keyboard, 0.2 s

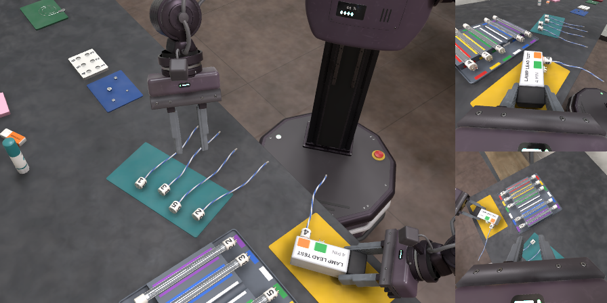R -63 616 518, 8 87 -48, -98 0 -17, 31. L 221 825 401, -77 59 24, 30 1 95, 50. Camera 852, 0 78 63, 100 0 0

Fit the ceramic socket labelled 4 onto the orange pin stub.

L> f6 x10
